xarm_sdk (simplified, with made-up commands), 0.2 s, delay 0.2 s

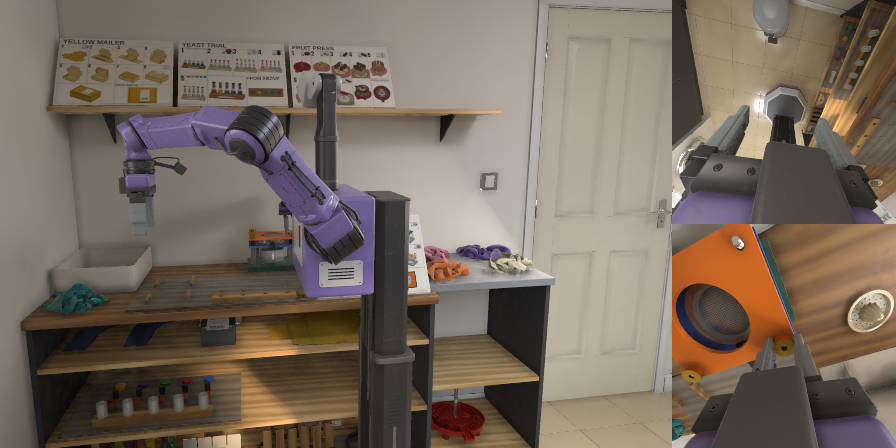R 74 -768 1015, 0 0 -100, -98 19 1, 28. L 499 97 1208, 0 0 -100, 0 -100 0, 94. Base. Camera 273 1319 1417, -18 -97 -17, -98 18 0
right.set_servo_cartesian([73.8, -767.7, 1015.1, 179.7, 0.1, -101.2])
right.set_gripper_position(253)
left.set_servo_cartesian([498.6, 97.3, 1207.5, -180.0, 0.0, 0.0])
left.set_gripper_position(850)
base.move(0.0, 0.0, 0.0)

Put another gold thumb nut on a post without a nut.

right.set_servo_cartesian([73.6, -767.7, 1012.7, 179.8, 0.0, -106.7])
right.set_gripper_position(0)
left.set_servo_cartesian([498.7, 97.4, 1207.5, -180.0, 0.0, 0.0])
